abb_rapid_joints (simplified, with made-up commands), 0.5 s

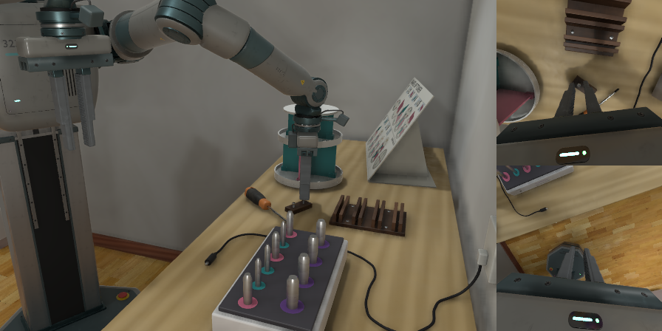R joints 100 24 -84 105 -79 98 -102, 552 -57 272, 0 0 -100, 6 -100 0, 22. L joints 102 -10 123 98 82 58 143, 568 474 42, 0 0 -100, 71 -70 0, 22. Torso joints 673. Base. Camera 1252 -256 456, -74 59 -32, 63 78 -1
T_ROB_R: MoveAbsJ [99.9,23.8,-83.5,104.5,-78.7,97.6,-101.6], v10, fine, tool0;
T_ROB_R: g_MoveTo 21.9;
T_ROB_L: MoveAbsJ [101.7,-9.8,123.0,97.9,81.8,58.3,143.0], v10, fine, tool0;
T_ROB_L: g_MoveTo 21.5;
Set_torso [672.7];
Set_base [0.0,0.0,0.0];

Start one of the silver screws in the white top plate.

T_ROB_L: MoveAbsJ [100.8,-9.7,123.5,97.6,82.7,57.8,142.7], v30, fine, tool0;
Set_base [0.0,-0.1,0.0];
